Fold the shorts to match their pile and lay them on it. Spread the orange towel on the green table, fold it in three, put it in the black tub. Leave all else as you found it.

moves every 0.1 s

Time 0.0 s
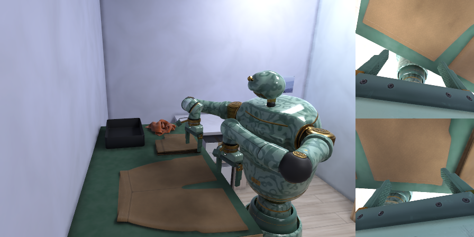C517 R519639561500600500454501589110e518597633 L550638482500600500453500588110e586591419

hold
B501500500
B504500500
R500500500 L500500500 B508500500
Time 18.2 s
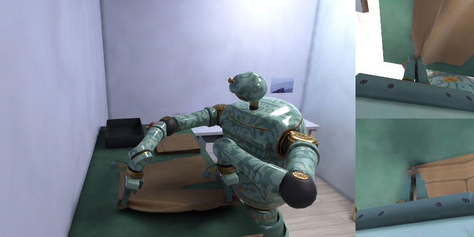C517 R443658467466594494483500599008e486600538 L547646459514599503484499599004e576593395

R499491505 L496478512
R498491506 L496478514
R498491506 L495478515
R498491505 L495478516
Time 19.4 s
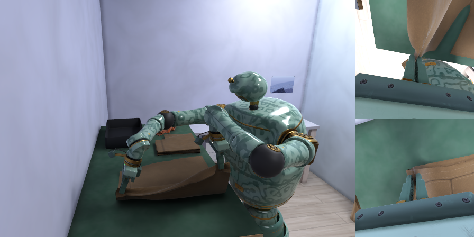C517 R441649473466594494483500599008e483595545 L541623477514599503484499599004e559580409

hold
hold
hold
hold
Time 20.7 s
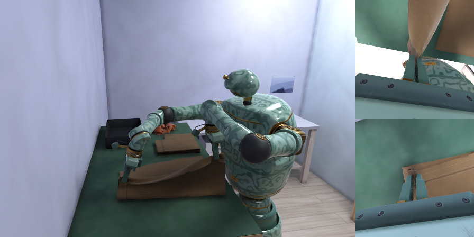C517 R439649496466594495483500599008e481595568 L539623500514599503484499599004e557580433

B481454500
B482458500
B484464500
B487471500
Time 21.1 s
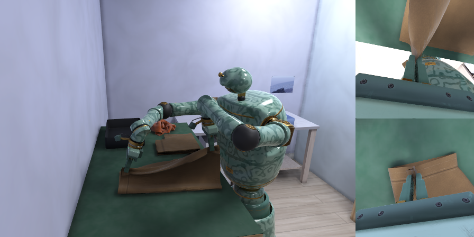C517 R437649517466594494483500599008e480595588 L538623521514599503484500599004e556580453

B491480500
B496490500
hold
hold
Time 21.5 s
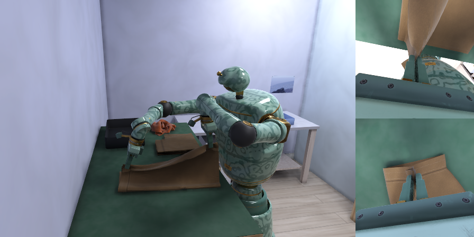C517 R437649523466594494483500599008e479595594 L537623527514599503484500599004e555580459

hold
hold
hold
hold
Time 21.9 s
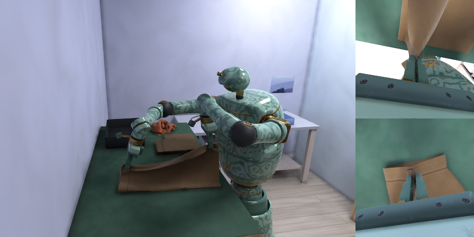C517 R437649523466594494483500599008e479595594 L537623527514599503484499599004e555580459

hold
hold
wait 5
R501499499
R501499497 B499498500
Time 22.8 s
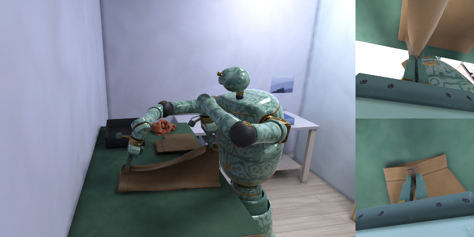C517 R437649522466594494483500599008e479595594 L537623527514599503484499599004e555580459

R501499495 B498495500
R501499493 B497492500
R501499491 B496491500
R502500489 B496490500
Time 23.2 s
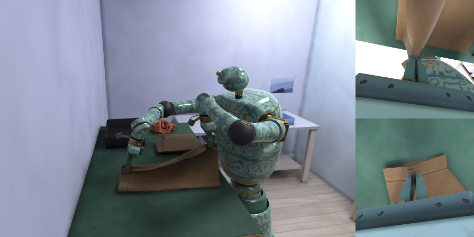C517 R437649522466594495483500599008e481595593 L537623530514599503484499599004e555580462

R502499487 B495488500
R502499486 B495487500
R502499486 B495486500
R501499485 B494486500
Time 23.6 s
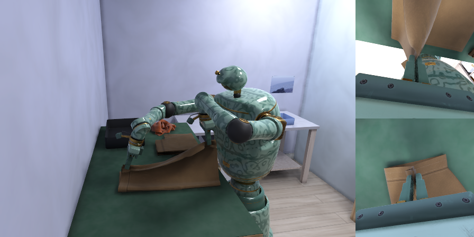C517 R437649522467594495483500599008e483595592 L536623537514599503484499599004e554580468

R501499485 B494486501
R502499487 B495487501
R502499488 B495488500
R501500489 B496490500
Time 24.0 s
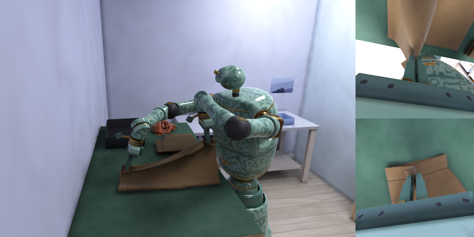C517 R437649522467594495483500599008e488596590 L536623542514599503484500599004e554580474

R501499491 B497492500
R501499492 B497494500
R501499495 B498495500
hold
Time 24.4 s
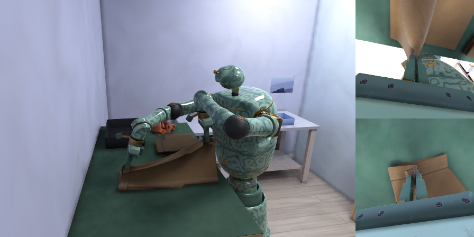C517 R437649522466594494483500599008e492596588 L536623545514599503484499599004e554580477

hold
hold
hold
hold
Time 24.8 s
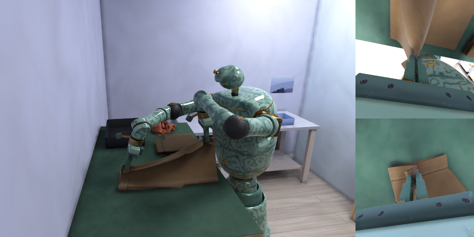C517 R437649522466594494483500599008e492596588 L535623545514599503484499599004e554580477

hold
R500499500
hold
hold
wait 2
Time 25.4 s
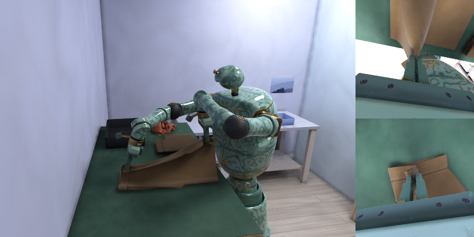C517 R437649522466594494483500599008e492596588 L535623545514599503484499599004e554580477

R500500501499500500500 L500501503
R500500502 L500502505499500500500
R499501503497500500500 L498505510498500499500
R499501503496500500500 L497507514497500499500
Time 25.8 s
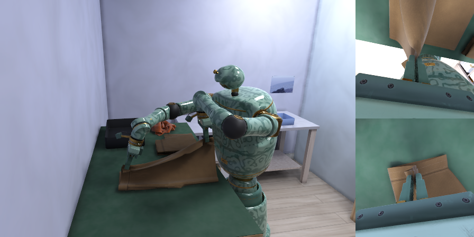C517 R437650522466594492483502599008e490596591 L535624547515599501484501599004e551580480

R498502505495500500500 L497510517496500499500
R499503505494500500500 L496511518495500499500
R499503505494500500500 L496512518495500499500
R498503505494500500500 L496512518496500499500
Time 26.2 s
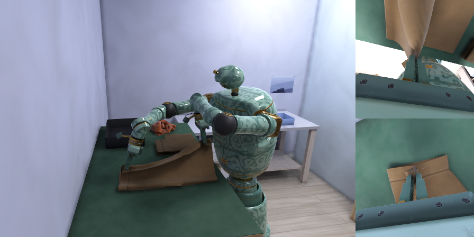C517 R436651524466593485483510598008e484598599 L533629555517598494484509598004e544580489

R498503504494500500500 L497513517496499499500
R499503504494500499500 L497514516496499499500
R499504504494500499500 L497514515496500499500
R499504504494500500500 L497514515496500498500
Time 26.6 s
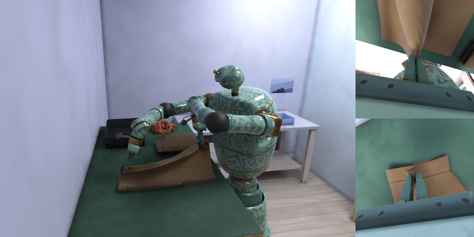C517 R435653526467591477483519597008e480601606 L531635562519597488483515597004e538582499

R499503504493500500500 L497515514495500498500
R498504504493500500500 L497515514495500499500
R498505504494500500500 L497515513496500499500
R499504503494500500500 L497516512496500498500e492510520
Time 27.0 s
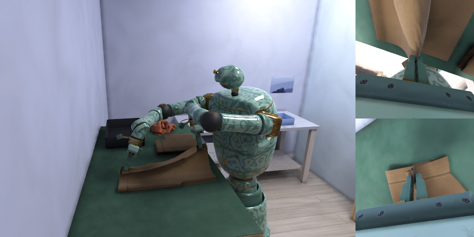C517 R434655528467589468483528594008e478604614 L529642568522596481484523596004e534584508

R499504503493501500500 L498517512495499498500e492512522
R499504503493501500500 L498518512495499498500
R499505503493500499500 L498518511495500498500
R499505503493500499500 L498518510495500498500
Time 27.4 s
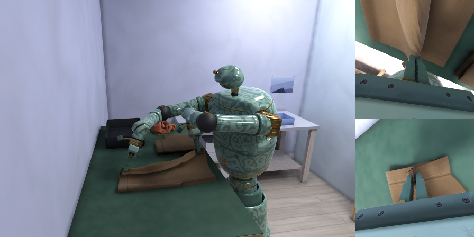C517 R433657529467585459485538591007e476609620 L528651573525593474484531594004e530589518

R499506503493500500500 L498519510495500499500
R498505503493500500500 L498519509496500499500
R499505503494500500500 L498518508496499498500
R499504503495501500500 L498516507496499498500
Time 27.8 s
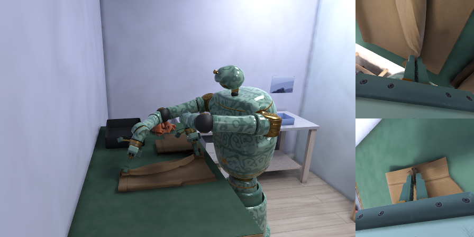C517 R432660530468581451485547587007e476614626 L527659577528590467484538591004e529593527

R500503501496501500500 L499511505
L500506502499500500500
R500500500499500500500
hold
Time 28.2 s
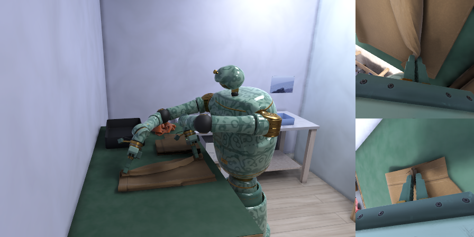C517 R432661531468579448486550585007e476615627 L526663578529589465484541590004e529594530

L501500501
hold
hold
hold
L502500500
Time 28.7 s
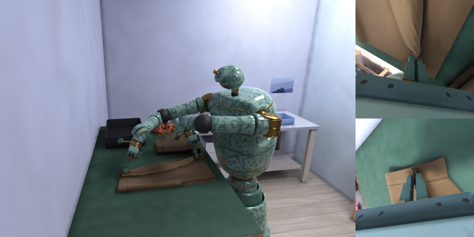C517 R432661531468579448486550585007e476615627 L526663578529589465484541590004e529594530

R501500500 L503500500
R500501500 L503501501500501500500
R500501500 L503501501
R500500500501500501504 L503500501500500500510
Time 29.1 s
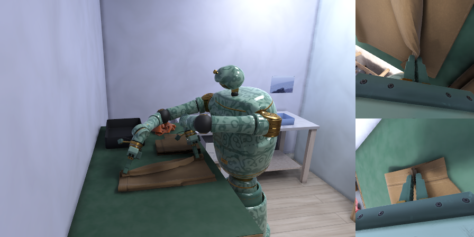C517 R432662531468579448486550585007e476616627 L527663578528589464485541590004e529595530

L503500501501500500505
R500499501502500500504 L502500501502500500506
R500500502502500500500 L500500502502500500500
R500500502502500501507 L500500502502500500507
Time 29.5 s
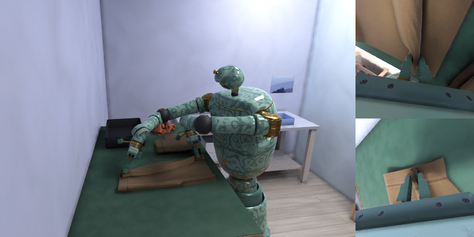C517 R432662531467580450485548587022e476615627 L528663579528590467485538591022e529595530

R501500503502500501500 L500499502502500500500
R501499503503500500500 L500499502503500501500
R500499504504500500500 L500500504505500501500
R499499505504500501500 L500500505506500501500
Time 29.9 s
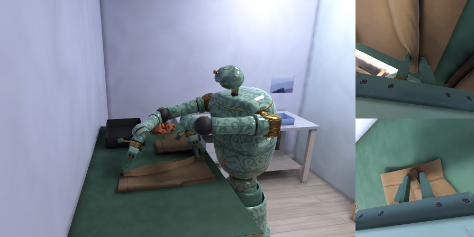C517 R432662533466582454485543589022e476613626 L527663580527592472485533593022e529596528

R499499508504500501500 L499499507506500501500
R499500510504500501503 L499499510507500501503
R499500512505500500500 L499499512507500501500
R498499512505500500500 L498500512507500501500e501510498
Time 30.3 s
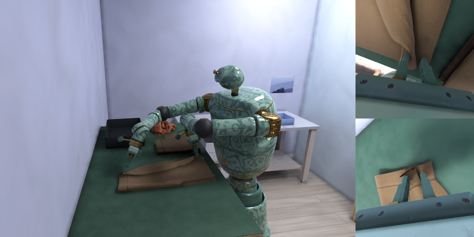C517 R431662537466585460484537592025e475611627 L527663585526595481485523596025e529598526

R499499513505500501500 L498500512507499501500e501511498
R499499514504500501500 L498499513507499501500e501508498
R499499513504500501500 L498499513507500502500e500507499
R500499512505500501500 L498499512506500502500
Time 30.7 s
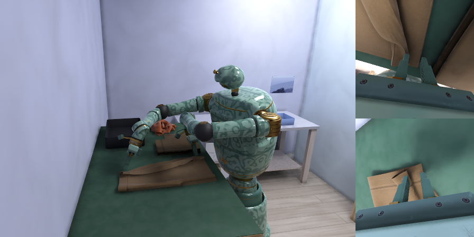C517 R430662543464587465484531594025e474609630 L526663590524597492484513598025e529602525

R501499511505500501500 L498499510506500501500
R501497510505500500504 L498497508507500501504
R503496510505500500500 L498495506505500502500
R504493509506500500504 L497493505502500502504
